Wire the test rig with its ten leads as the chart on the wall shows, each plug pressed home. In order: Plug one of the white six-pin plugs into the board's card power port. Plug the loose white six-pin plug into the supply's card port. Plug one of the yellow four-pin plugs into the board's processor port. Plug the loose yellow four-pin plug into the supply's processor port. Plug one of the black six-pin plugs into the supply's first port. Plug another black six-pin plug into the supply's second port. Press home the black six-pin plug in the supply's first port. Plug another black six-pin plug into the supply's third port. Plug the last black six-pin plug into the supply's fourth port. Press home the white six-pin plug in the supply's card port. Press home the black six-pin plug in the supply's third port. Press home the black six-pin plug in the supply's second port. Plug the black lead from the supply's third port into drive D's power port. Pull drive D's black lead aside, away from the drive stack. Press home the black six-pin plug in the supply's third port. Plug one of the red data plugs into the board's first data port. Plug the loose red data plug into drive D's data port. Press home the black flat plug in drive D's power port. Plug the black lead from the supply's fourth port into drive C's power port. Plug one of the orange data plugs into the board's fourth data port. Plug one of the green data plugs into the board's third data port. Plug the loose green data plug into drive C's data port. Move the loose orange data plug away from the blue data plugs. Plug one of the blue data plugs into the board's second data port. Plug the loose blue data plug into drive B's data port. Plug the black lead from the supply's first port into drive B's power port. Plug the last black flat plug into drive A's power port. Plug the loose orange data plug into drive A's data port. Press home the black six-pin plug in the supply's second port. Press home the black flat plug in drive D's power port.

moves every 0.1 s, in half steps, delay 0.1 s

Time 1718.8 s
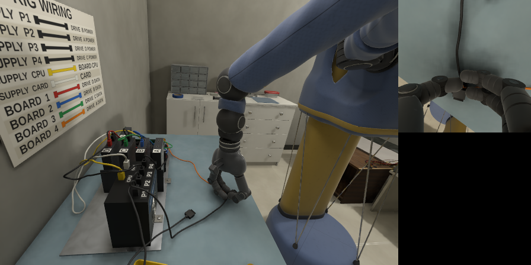C524 R528605367510599497431509572000t500485658i515502660m485513660e587446325

Rt500487501i500523501m500513501
Rt500489501m500510501
Rt500495500
hold
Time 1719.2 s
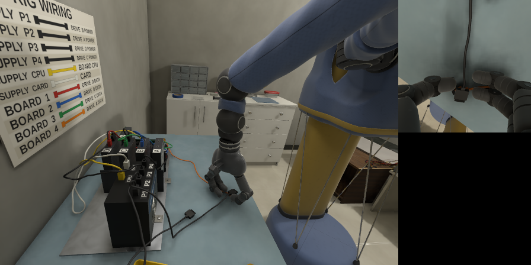C524 R528605367510599497431509572029t500473659i515524660m485525660e587446325

hold
hold
hold
hold
R503498500e493504501
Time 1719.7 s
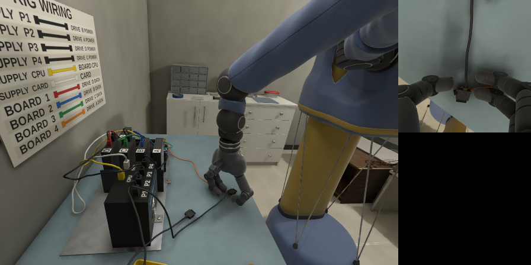C524 R528605367510599497431509572033t500471659i515527661m485526660e588446325

R506496497e496500501
R507496496
hold
R506496497
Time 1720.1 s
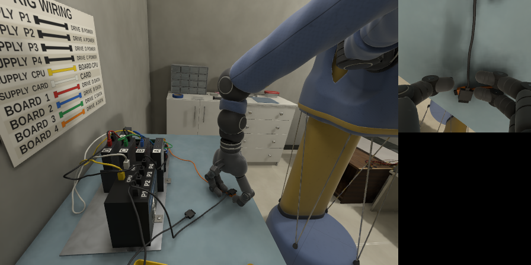C524 R528605366510599497431509572033t500471659i515527661m485527660e588445325

hold
hold
hold
Rt500498500i500502500m500503500
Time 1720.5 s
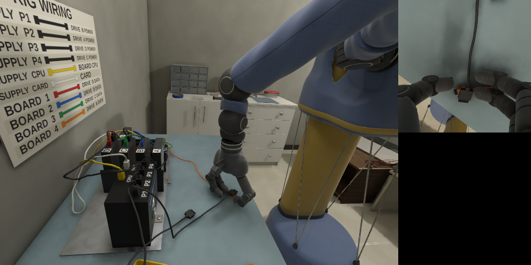C524 R529605366510599497431509572033t500471659i515527661m485527660e588445325

R503496503
R506494509500500503500
R507494513499502504500t500499500
R510496513499502504500
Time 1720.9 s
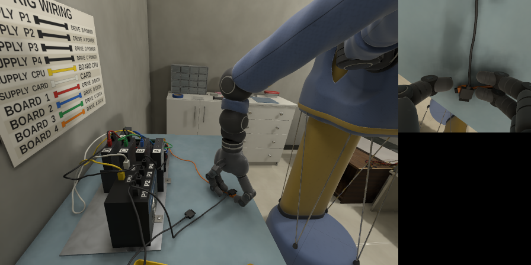C524 R529605367509600497431508572037t500470659i515529661m485530660e589445325

R508498511499502504500
R504500507
R501502504
R501502504
